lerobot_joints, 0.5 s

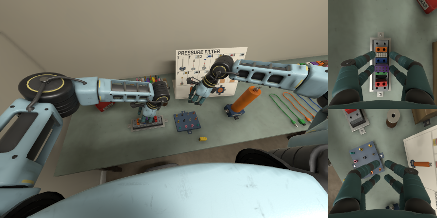R joints 96 70 -109 117 -88 64 -113, 436 -237 141, 9 23 -97, 93 -37 0, 9, tips 19 -13 131, 19 12 131, -19 12 131, -19 -13 131. L joints 87 4 -110 90 -99 96 87, 411 44 92, 7 44 -89, 100 -2 7, 28, tips 19 22 131, 19 -22 131, -19 -24 132, -19 24 131. Torso joints 791. Base. Head -11 58. Camera 122 -15 616, 51 -10 -85, -19 -98 0
{"right_j1.pos": 96.1, "right_j2.pos": 69.8, "right_j3.pos": -108.5, "right_j4.pos": 116.9, "right_j5.pos": -88.3, "right_j6.pos": 64.3, "right_j7.pos": -112.8, "right_grip.pos": 8, "right_thumb_x.pos": 18.6, "right_thumb_y.pos": -12.7, "right_thumb_z.pos": 131.4, "right_index_x.pos": 18.6, "right_index_y.pos": 12.5, "right_index_z.pos": 131.1, "right_middle_x.pos": -18.6, "right_middle_y.pos": 12.3, "right_middle_z.pos": 130.8, "right_ring_x.pos": -18.6, "right_ring_y.pos": -12.8, "right_ring_z.pos": 131.3, "left_j1.pos": 86.9, "left_j2.pos": 4.5, "left_j3.pos": -109.7, "left_j4.pos": 89.5, "left_j5.pos": -99.2, "left_j6.pos": 96.0, "left_j7.pos": 86.6, "left_grip.pos": 25, "left_thumb_x.pos": 18.6, "left_thumb_y.pos": 22.0, "left_thumb_z.pos": 130.9, "left_index_x.pos": 18.6, "left_index_y.pos": -21.9, "left_index_z.pos": 131.1, "left_middle_x.pos": -18.6, "left_middle_y.pos": -24.1, "left_middle_z.pos": 131.6, "left_ring_x.pos": -18.6, "left_ring_y.pos": 23.7, "left_ring_z.pos": 131.4, "t1.pos": 791.0, "forward.pos": 0.0, "left.pos": 0.0, "turn_left.pos": 0.0, "pan.pos": -10.9, "tilt.pos": 58.2}

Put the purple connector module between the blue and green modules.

{"right_j1.pos": 96.1, "right_j2.pos": 69.8, "right_j3.pos": -108.5, "right_j4.pos": 116.8, "right_j5.pos": -88.3, "right_j6.pos": 64.2, "right_j7.pos": -112.9, "right_grip.pos": 9, "right_thumb_x.pos": 18.6, "right_thumb_y.pos": -12.9, "right_thumb_z.pos": 131.5, "right_index_x.pos": 18.6, "right_index_y.pos": 12.8, "right_index_z.pos": 131.5, "right_middle_x.pos": -18.6, "right_middle_y.pos": 12.4, "right_middle_z.pos": 130.8, "right_ring_x.pos": -18.6, "right_ring_y.pos": -12.9, "right_ring_z.pos": 131.3, "left_j1.pos": 86.7, "left_j2.pos": 7.8, "left_j3.pos": -111.6, "left_j4.pos": 97.1, "left_j5.pos": -105.7, "left_j6.pos": 91.1, "left_j7.pos": 94.1, "left_grip.pos": 25, "left_thumb_x.pos": 18.6, "left_thumb_y.pos": 21.6, "left_thumb_z.pos": 131.0, "left_index_x.pos": 18.6, "left_index_y.pos": -22.5, "left_index_z.pos": 130.9, "left_middle_x.pos": -18.6, "left_middle_y.pos": -7.0, "left_middle_z.pos": 126.5, "left_ring_x.pos": -18.6, "left_ring_y.pos": 8.7, "left_ring_z.pos": 126.4, "t1.pos": 791.1, "forward.pos": -0.2, "left.pos": -0.2, "turn_left.pos": 0.0, "pan.pos": -10.9, "tilt.pos": 58.2}
